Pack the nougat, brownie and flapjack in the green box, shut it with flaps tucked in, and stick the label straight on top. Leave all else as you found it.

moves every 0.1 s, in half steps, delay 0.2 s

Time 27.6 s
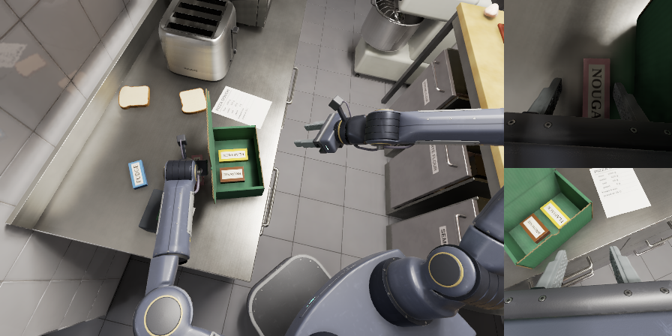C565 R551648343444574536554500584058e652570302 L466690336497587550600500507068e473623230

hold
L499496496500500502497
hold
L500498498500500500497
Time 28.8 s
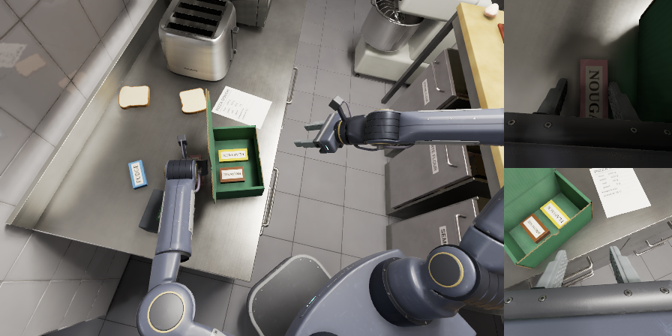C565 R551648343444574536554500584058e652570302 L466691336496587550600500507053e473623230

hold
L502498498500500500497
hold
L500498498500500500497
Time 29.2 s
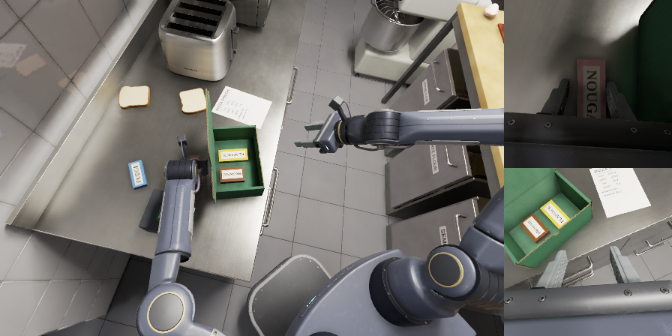C565 R551648343444574536554500584058e652570302 L466691336496587550600500507047e473623230

hold
L502498498500500500497
hold
L500498498500500500497
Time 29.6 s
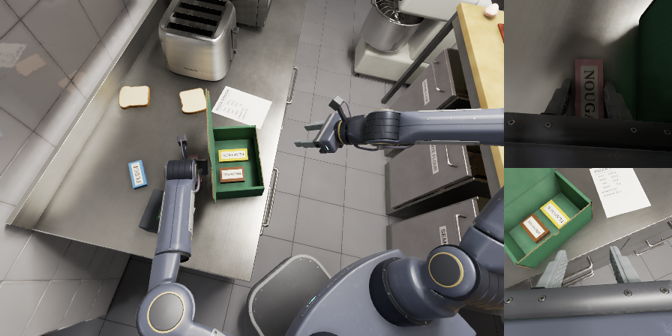C565 R551648343444574536554500584058e652570302 L466691336496587550600500507041e473623230

hold
L502498498500500500497
hold
hold
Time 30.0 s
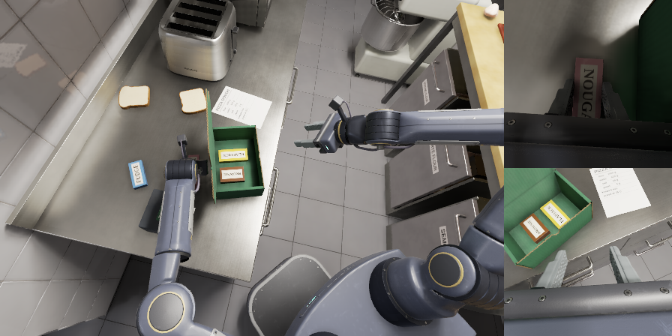C565 R551648343444574536554500584058e652570302 L466691336496587550600500507038e473623230

hold
L498478498
L493456497
L488432488502498500500
L485418474502496500500
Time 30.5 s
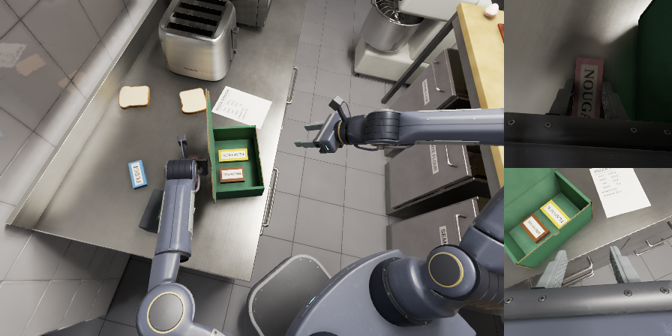C565 R551648343444574536554500584058e653570302 L466689336496587549600500507037e473622230

L483404450502492498500
L486402431501488496500e476442433
L490404423501488496500
L498404421501488496500
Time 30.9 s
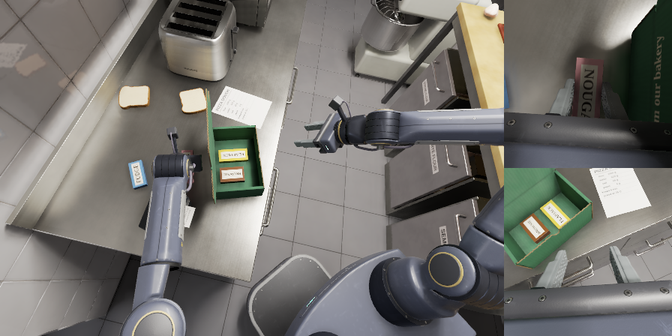C565 R551648343444574536554500584058e653570302 L462670329495586550599499512037e469609219

L510406419499488496500
L522408419499488496500
L534412419499488496500
L547414421501490496500
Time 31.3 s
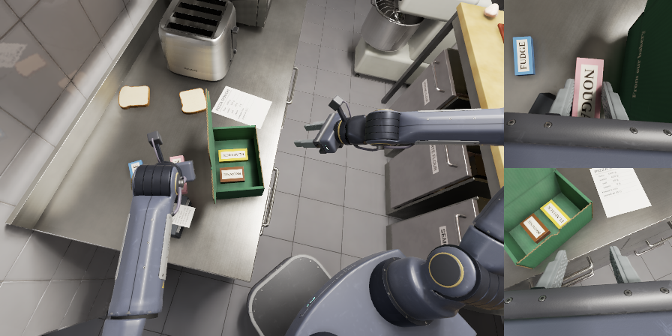C565 R551648343444574536554500584058e652570302 L463650312493586550598496521037e468594202

L564422424500490498500
L577436431500488498500
L594454447500486498500e542440462
L607474463498486498500
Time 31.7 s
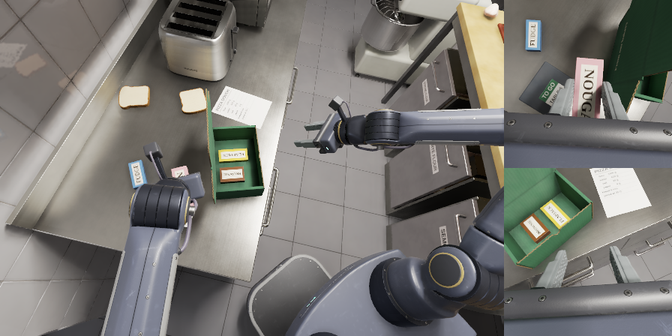C565 R551648343444574536554500584058e652570302 L472634297490586550596495528037e473581190

L612502490498484500500
L605530518498482500500
L591556543498482502500e510502602
L571570558496482503500
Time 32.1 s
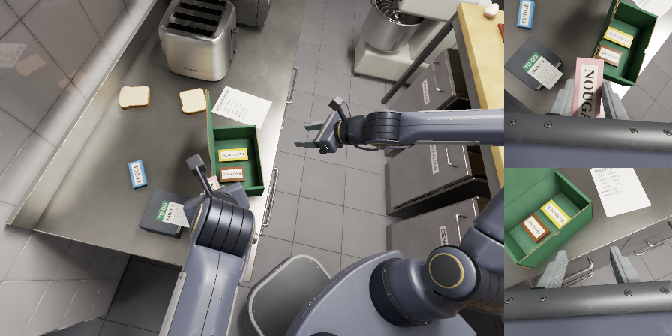C565 R551648343444574536554500584058e652570302 L493629290485586548592495538037e482569186

L551578570498482502500
L538580575498482502500
L526580577498482502500
L515576573499484504500
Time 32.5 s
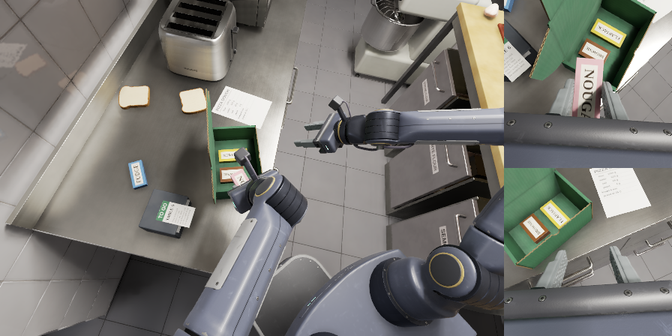C565 R551648343444574536554500584058e652570302 L510646304476587543585498552037e486575217

L508560557500488502500e518552576
L505538538500492502500
L501518516
L499504504502498500500
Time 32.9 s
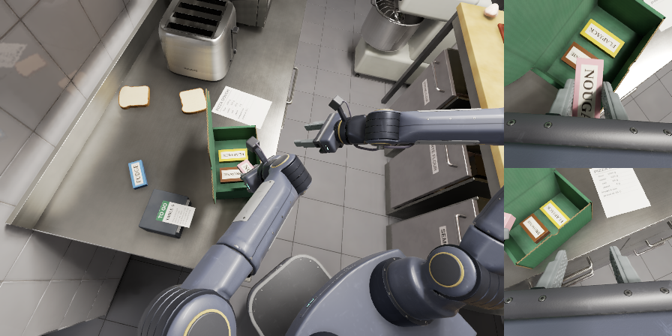C565 R552648343444574536554500584058e652570302 L513659318470587540580500560037e489583232

hold
hold
hold
hold
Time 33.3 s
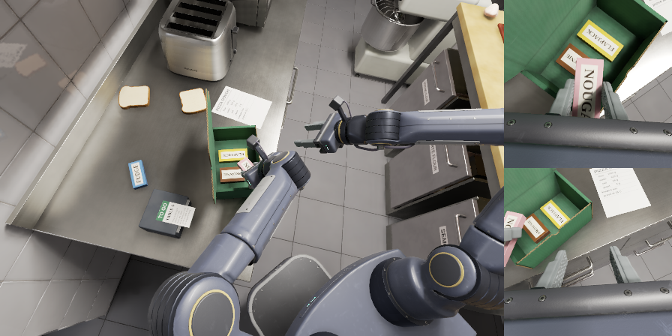C565 R552648343444574536554500584058e652570302 L513662320469586539578500562037e490585235

hold
L499498496
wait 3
B500499501
B501494505
B502487512
B502480518
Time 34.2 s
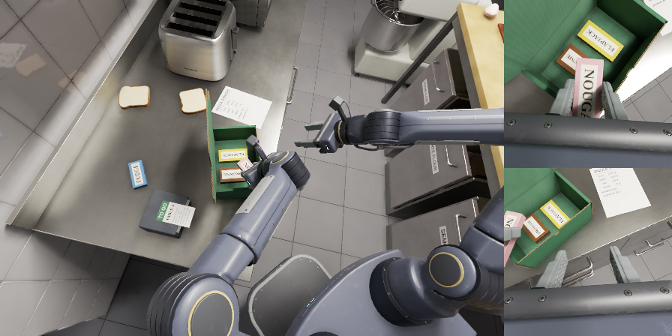C565 R551648343444574536554500584058e653570303 L513662320469586539578500562037e491585235

B503472524
B504466529
B505460535
B506455540
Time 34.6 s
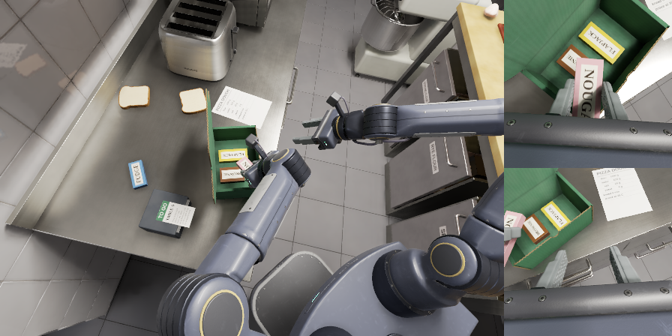C565 R550648347442574533549500587058e654570315 L513662321467586538575500567037e497585236

B508449545
B508445548
B509439553
B509437556
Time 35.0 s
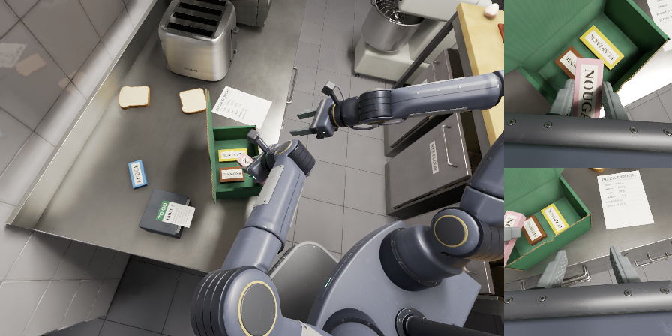C565 R547648355438574525538500593058e653570337 L513662325462586533566500575037e508585238

B510435558
B511432560
B512428563
B512428564
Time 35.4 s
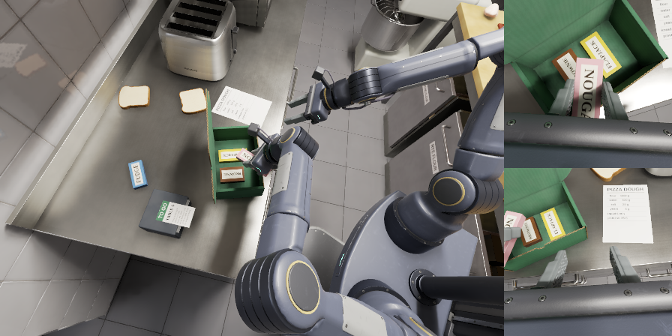C565 R542648364435574516524500597058e650570358 L513662330458586527554500584037e519585242

B511429563
B511429562
B512428564
B511430562
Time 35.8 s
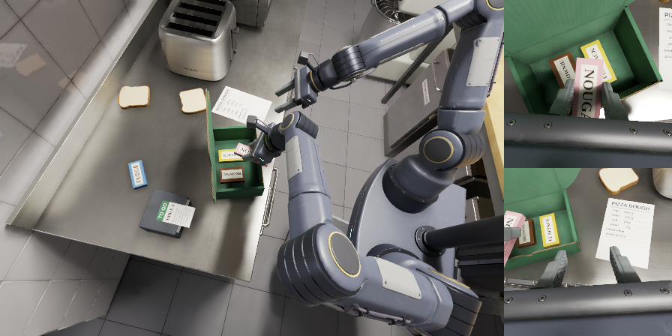C565 R533648375433574503505500600058e641570389 L511662336453587519537500593037e534585250

B510433559
B510435557
B510439554
B508444549
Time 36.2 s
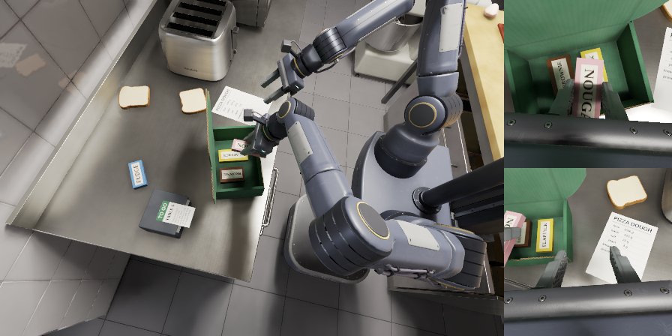C565 R523648383434574491486500599058e626570417 L509662340451587510519500598037e547585261

B508447547
B507453542
B505459536
B504464532
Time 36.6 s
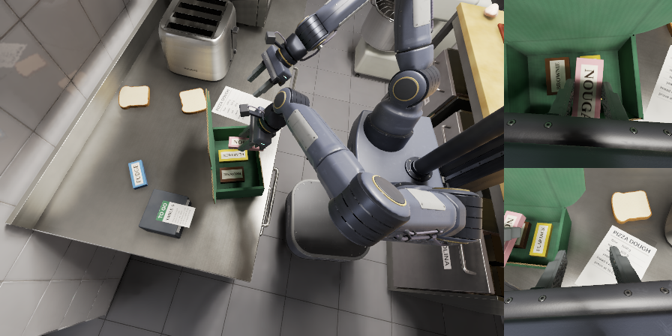C565 R513648388436574481471500596058e610570438 L506662344450586502504500600037e556585271

B504471526
B503478519
B502485513
B501492507
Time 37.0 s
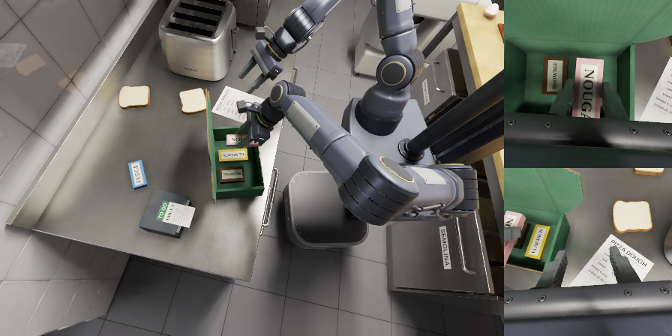C565 R507648391438574474462500592058e599570450 L504662346450586497494500600037e561585278

hold
hold
hold
hold
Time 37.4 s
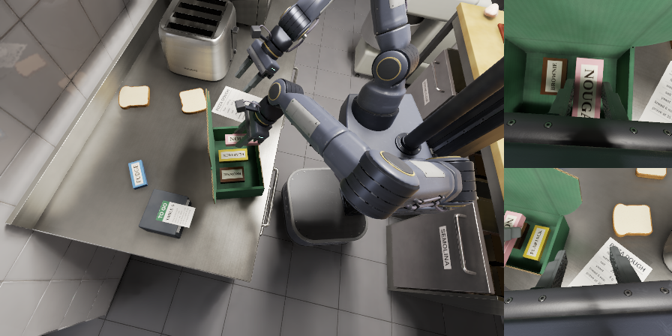C565 R505648391439574473460500591058e595570453 L503662346450586496492500600037e562585280

L487512498
L473530497500498500500
L465548498
L469560499500498500500
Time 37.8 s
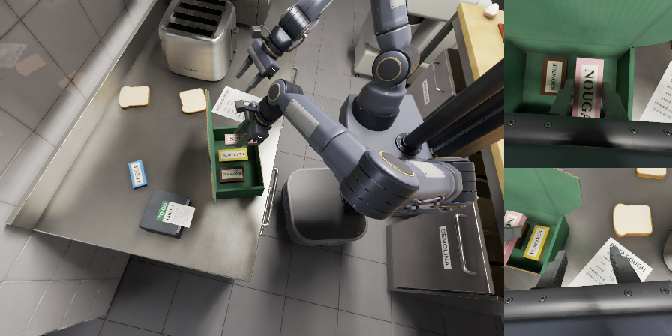C565 R505648391439574473460500592058e595570453 L501664346450586496491500600037e560588281

L484568499
L498564498
L502550498
L502534498
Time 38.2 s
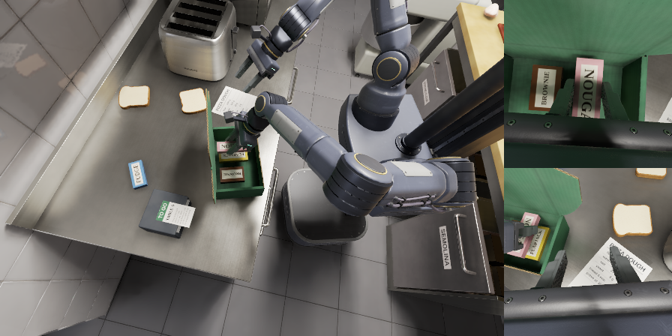C565 R505648391439574473460500592058e595570453 L496676346450587495490500600037e557594284

L502526500
L504520499500500500512
L504510499
L502502498
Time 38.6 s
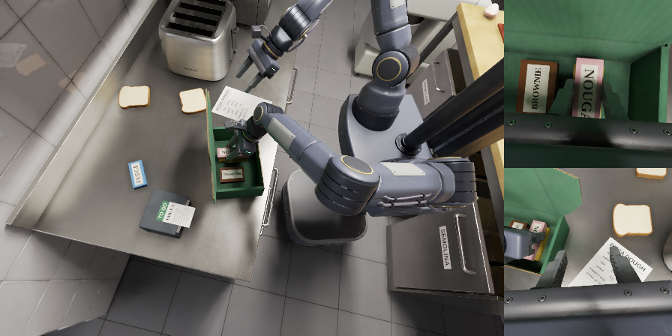C565 R505648391439574473460500592058e595570453 L496685346450587495490500600037e554599285

hold
hold
hold
hold
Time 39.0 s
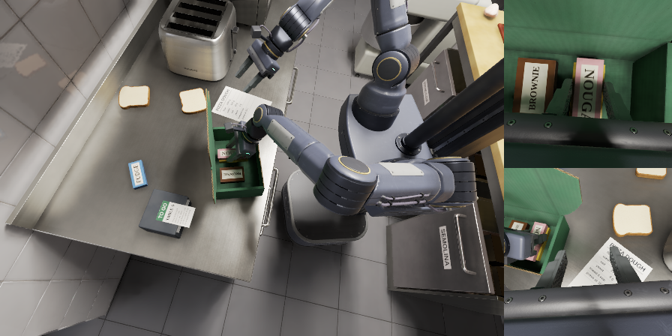C565 R505648391439574473460500592058e595570453 L496686346450587495490500600049e554600285

hold
R491494494500484500482 L506480499
R476492488502466500500 L510458500
R467490488502456500500 L521438502e514468487
R465488488502452500500 L531428501500500500491
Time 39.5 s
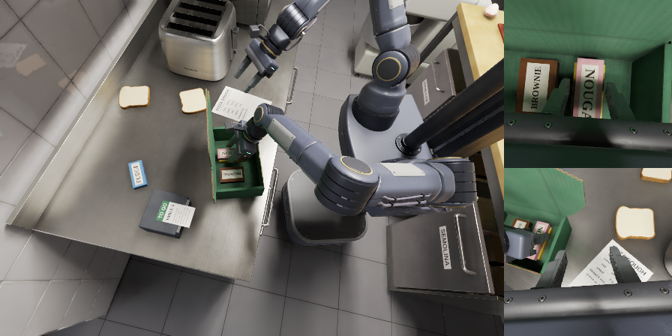C565 R504647390441574468452500588058e595572454 L496684346450587495490500600049e555599285

R465488486502450500500 L539418489502508502500
R465488484502448500500 L542412472502518502500
R467488484502448500500 L531422446503534504500
R465488486502446502500 L519428425503548506500
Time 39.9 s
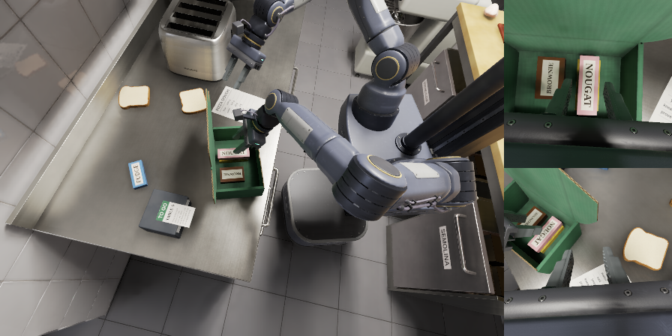C565 R496646388457575450425500566040e585592463 L503668345449586498494499600040e560589280

R467488488502448502500 L515432416503554506500e580478380
R466488490502448500500 L515432414505554503500
R466488490502448500500 L515432414505554503500
R468492490502450500500 L514434416505554505500
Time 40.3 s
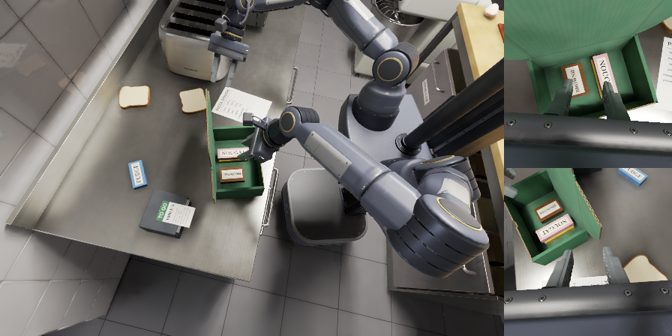C565 R487643385482576437404500527040e568609455 L508650327450584520533497594040e579579253

R470494493502456500500 L512438419505554505500e560550412
R475496496502462500500 L508442419505554505500e539570424
R486498499502478502500 L495458424503554506500
R498500500502492502500 L481476428503556506500
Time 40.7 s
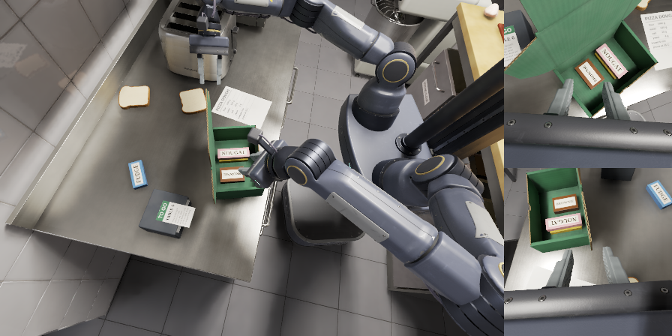C565 R481642384503576435400500496040e556612440 L510638312458582539564496577040e591584238

L462496438505556505500
L447514442505554505500
R500498502 L438528448503552506500
L432534451503550506500
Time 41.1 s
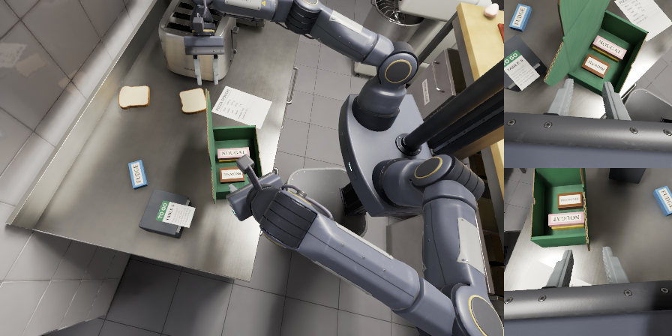C565 R480642383507577436401500489040e552611432 L504634297474579556589497546040e590601230

L447532465501538504500
L463524476500528502500
L481510487498516502500
L495502497
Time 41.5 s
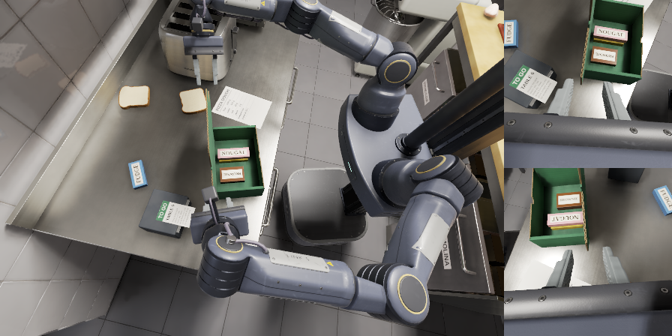C565 R479642383507577436401500490040e552611432 L490641287493576564599499512040e571613242

hold
hold
hold
hold
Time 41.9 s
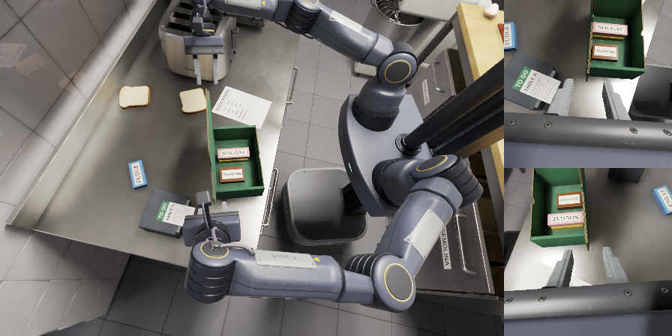C565 R479642383507577436401500490040e552611432 L489642286494577564600500510040e570614244

L503500504
hold
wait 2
R504514487500500500490 L502514514500500500490
R506530475498500500480 L501528528500500500480
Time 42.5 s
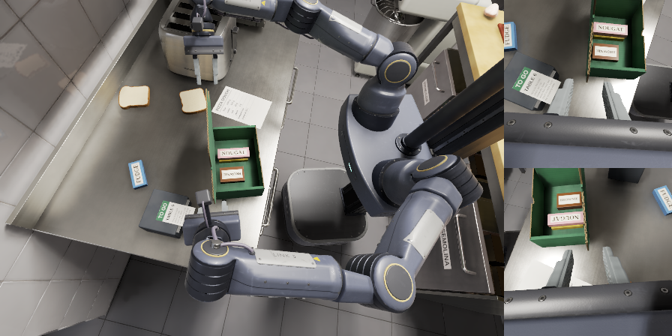C565 R479642383507577436401500490040e552611432 L489642287494577564600500510040e570614244

R506542466 L498540535
R506542466 L498540535
R507538468 L500538535
R505532473 L501530528
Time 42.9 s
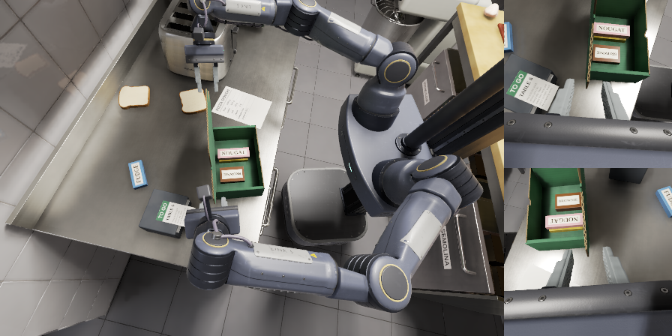C565 R480647379507576436401500489034e552615433 L489648291494577564600500510030e570616244

R505518483 L501518516
hold
L502498502
R502498502500500500480 L504498501500500500480
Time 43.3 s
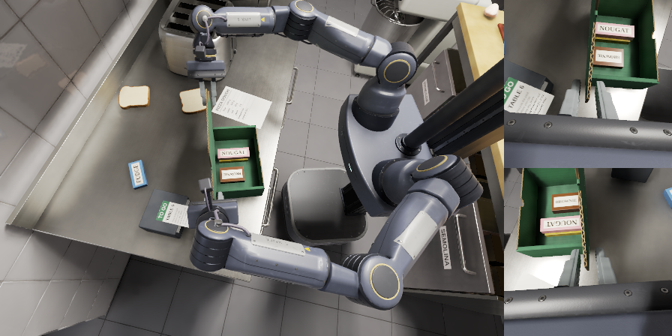C565 R480654373507576436401500489020e552618433 L488654297494577564599500510020e569620244

hold
hold
hold
hold
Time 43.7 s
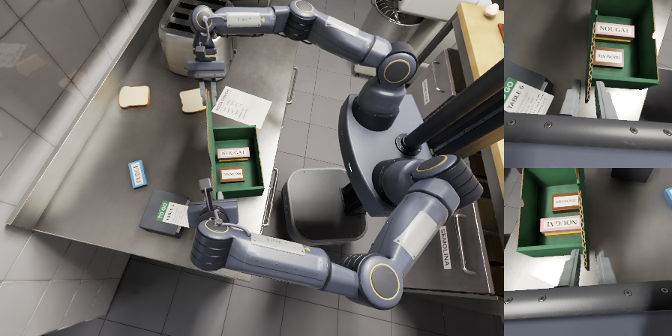C565 R480654373507576436401500490020e552618433 L488654297494577564599500510012e569620244

hold
hold
hold
R508498501500518500500 L509498503500484500500
R516498499500534502500 L515498505500466500500
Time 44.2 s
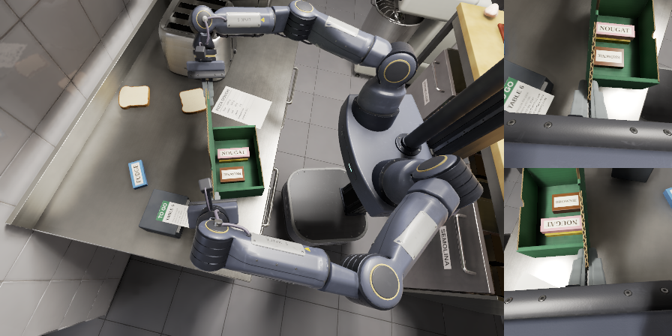C565 R480654373507576436401500489002e552618433 L488654297493577564599500510002e569620244

R522498498500544502500 L519498507500456502500
R522498496500546500500 L520498509500454500500
R521500494500548500500 L518498509502452500500
R521500492500548502500 L518498511500452502500
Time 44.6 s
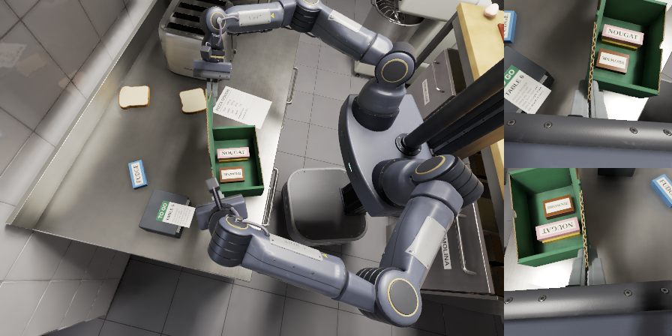C565 R483654373490576436401500515002e560616448 L491655298477577560594501535002e579617234

R523500492500548502500 L519498513500452502500
R523500490500548502500 L519498515500452502500
R520500488500548502500 L517500517500450502500
R520500488500548502500 L517500517500452502500e512418522
